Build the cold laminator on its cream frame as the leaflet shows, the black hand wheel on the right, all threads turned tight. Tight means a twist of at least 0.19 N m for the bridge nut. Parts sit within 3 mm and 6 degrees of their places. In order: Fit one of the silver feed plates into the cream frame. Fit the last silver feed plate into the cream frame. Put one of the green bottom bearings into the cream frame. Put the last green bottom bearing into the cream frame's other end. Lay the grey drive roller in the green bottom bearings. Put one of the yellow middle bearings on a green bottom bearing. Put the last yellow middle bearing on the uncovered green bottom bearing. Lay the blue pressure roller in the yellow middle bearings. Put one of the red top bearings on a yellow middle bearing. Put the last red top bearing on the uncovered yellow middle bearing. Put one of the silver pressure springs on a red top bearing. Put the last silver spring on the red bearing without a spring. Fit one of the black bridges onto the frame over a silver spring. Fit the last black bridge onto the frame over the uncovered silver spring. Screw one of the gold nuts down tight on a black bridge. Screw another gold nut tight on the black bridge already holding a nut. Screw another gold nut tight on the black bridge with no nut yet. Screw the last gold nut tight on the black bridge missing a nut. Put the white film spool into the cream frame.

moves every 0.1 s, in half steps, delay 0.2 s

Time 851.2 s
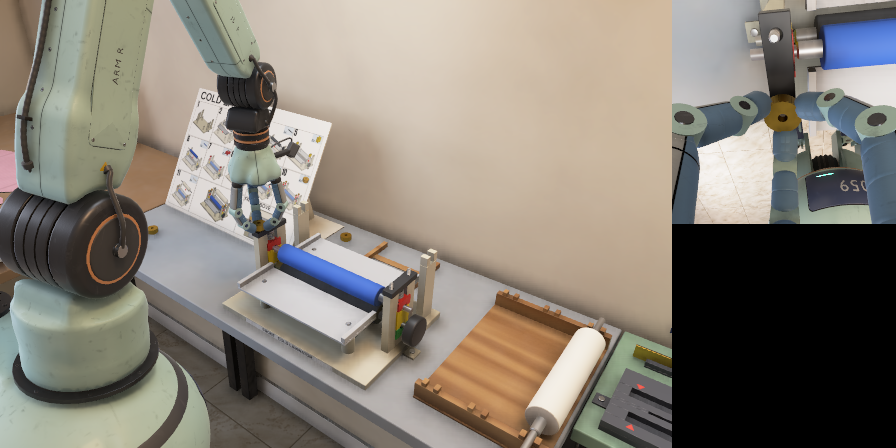C529 R465622469500600499505499400018t500482646i514508646m486509646e444492418

Rt500513494i487489492m513488492
R500498500500500500500
hold
Rt500510495i490492494m510491493
R500500500500494500500t500504498i497497498m504497498
R500500500500482500500t500499500i501501500m499501500
R500500502500442500500t500497500i503502500m497502500
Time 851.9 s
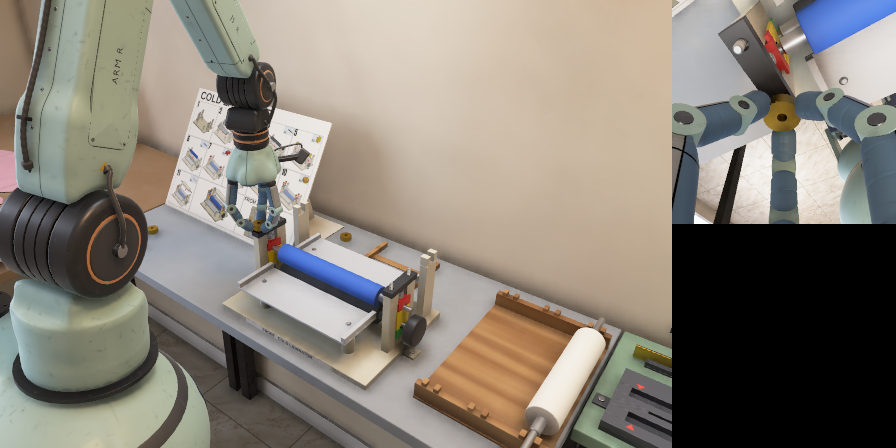C529 R465622469500600499486499401018t500481646i514508646m486508646e444492418

R500500500500402500500t500495500i504502500m496503500
R500500500500386500500t500495500i506502500m495503500
R500500500500382500500t500498500
R500500500500382502500i502501500
R500500500498382502500
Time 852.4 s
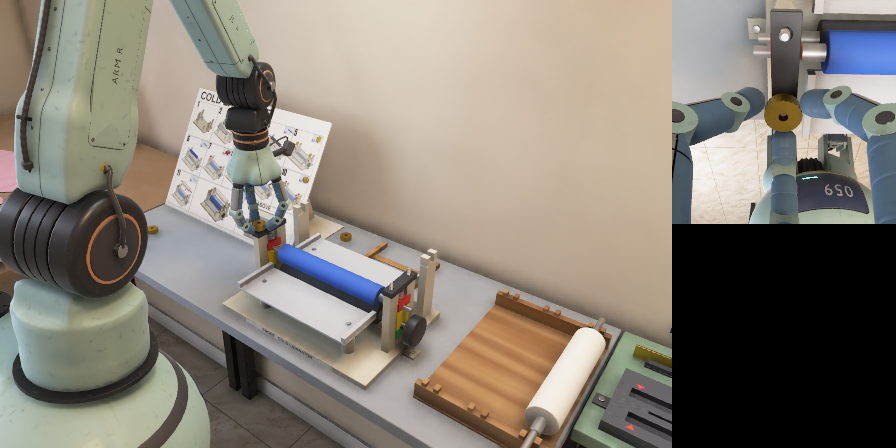C529 R465622469500600499556499417030t500475647i520511646m481511646e444492418

R500500500500382500500
R500500500500382500500
R500500500500380500500
R500500500500382500500
R500500500500384500500
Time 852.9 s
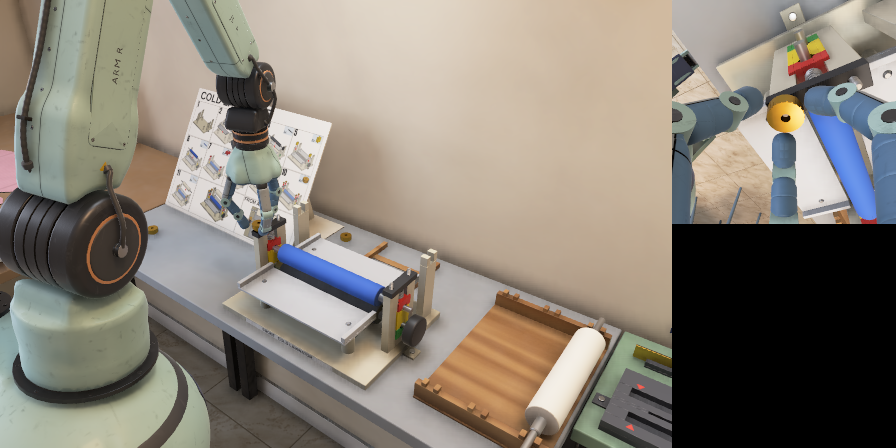C529 R465622469500600499599500515032t500476647i521512646m479512647e444492418

R500500500498382502500
R500500500498380502500
R500500500500380500500
R500500500500382500500
R500500500500384500500
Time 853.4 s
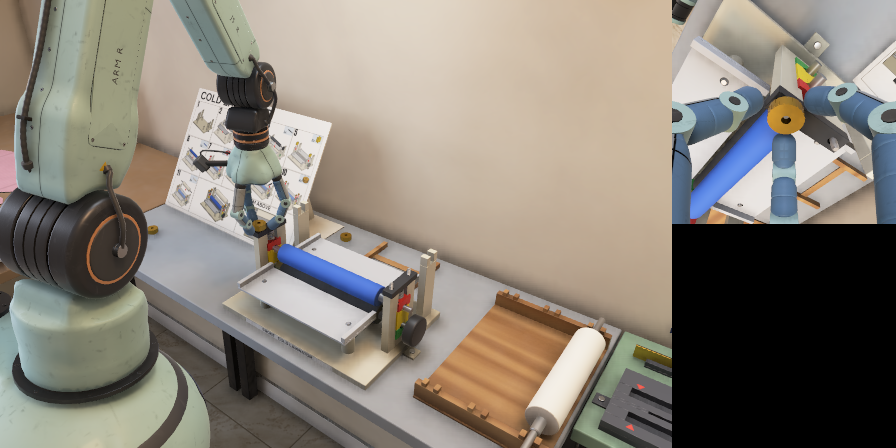C529 R465622469500600499518501598032t500476647i521512646m479512647e444492418

R500500500500384500500
R500500500500382500500
R500500500498380500500
R500500500498380500500
R500500500500382500500
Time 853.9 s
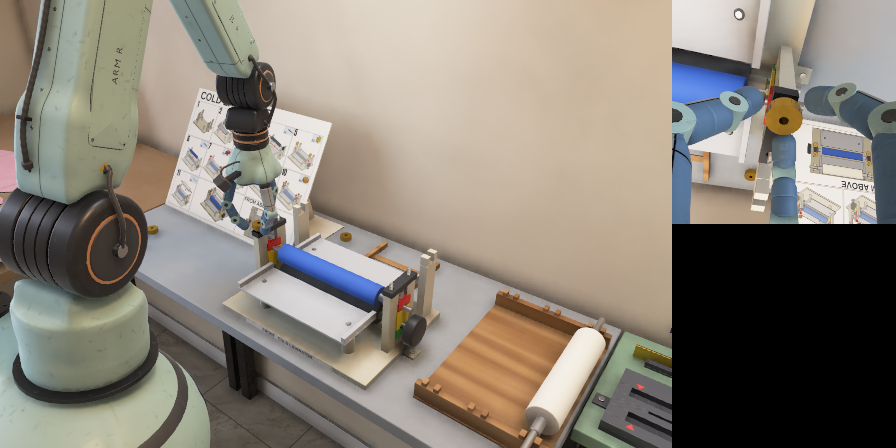C529 R465622469500600499427501569032t500476647i521512646m479512647e444492418

R500500500500382500500
R500500500500382500500
R500500500500384500500
R500500500500380500500
R500500500498388500500
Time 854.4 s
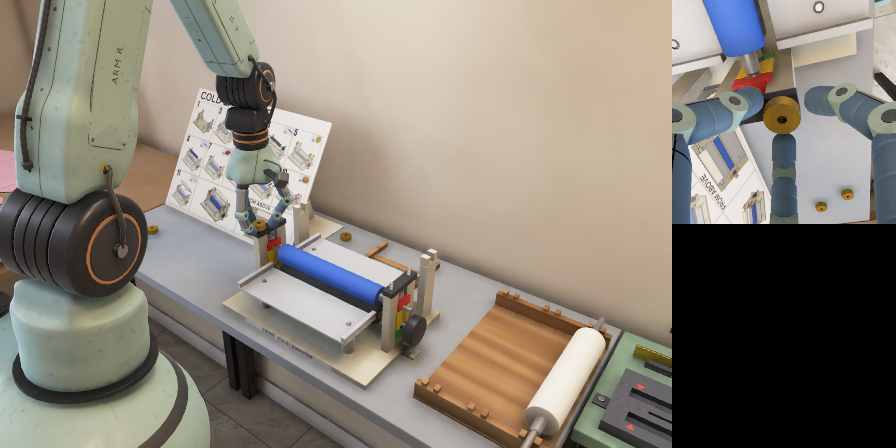C529 R465622469500600499406500465032t500476647i521512646m479512647e444492418

R500500500498430500500
R500500500500476500500
hold
hold
R500500500500504500500t500505500i496498500m504498500
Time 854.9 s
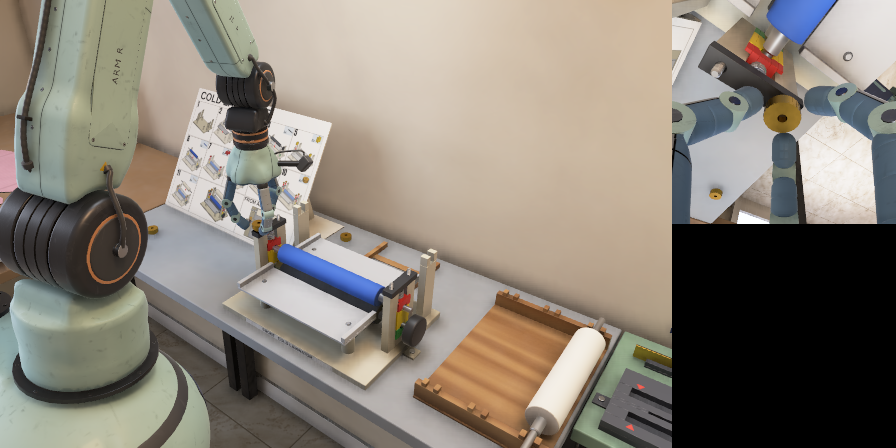C529 R465622469500600499447499415032t500476647i521512646m479512647e444492418

R500500500500506500500
R500500500500506500500t500505500i496498500m504497500
R500500500500508500500i496498500m504497500
R500500500500508500500t500499500i496498500m504497500
R500500500500514500500t500499500i496498500m505498500
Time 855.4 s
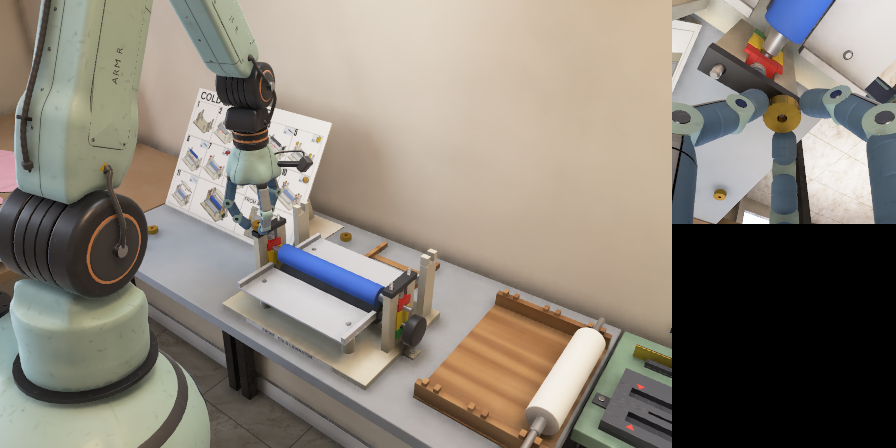C529 R465622469500600499443499418023t500480647i517510646m483510647e444492418

R500500500500552500500t500505498i496498498m504498498
R500500500500594500500t500511496i489494494m511494494
R500500500500614500500t500515493i484491490m516489489
R500500500500618500500t500516492i483490489m518487488
R500500500500618500500t500515493
